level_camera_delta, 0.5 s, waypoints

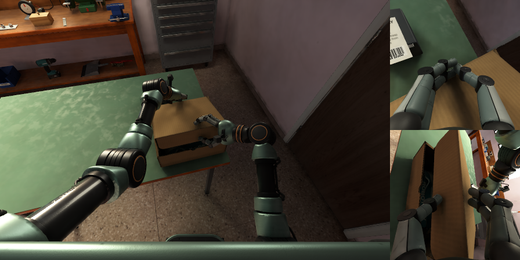R 21 553 393, -80 45 40, -15 -79 59, 49, tips 0 -33 145, 12 33 147, -12 33 147. L -70 608 631, 33 75 58, 94 -20 -27, 0, tips 0 6 145, 12 -4 147, -12 -4 146. Base. Head 0 54. Camera 733, 0 81 58, 100 0 0

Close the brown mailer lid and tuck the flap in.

R500500502501500500499t500501501i500500500m500500500 L501509495498500500500t500498499i500502500m500502500 B500500500
